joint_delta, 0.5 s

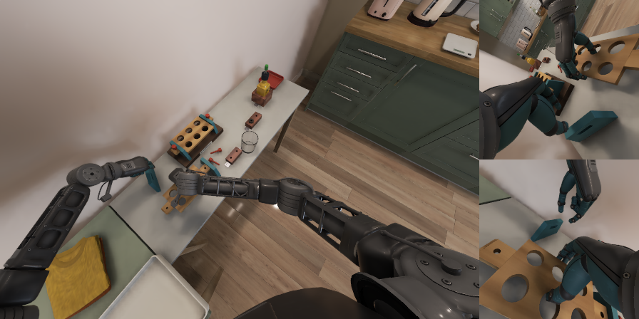R joints 39 2 -67 76 13 -62 40, 516 139 933, 1 0 -100, 88 48 1, 65, tips 15 6 125, 24 86 126, 7 86 126, -10 43 56. L joints 50 49 -62 78 96 -49 -76, 615 258 992, 32 4 -95, -14 99 -1, 17, tips 15 -24 124, 15 -70 126, 7 -43 74, -10 -40 66. Torso joints 512. Base. Camera 216 -23 1654, 40 -16 -90, -38 -92 0

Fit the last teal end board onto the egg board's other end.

R506502491499504501508485t502521499i499491500m500489498r500499501 L470530512520508532442499t500500500i500500500m500500500r500500500 T501
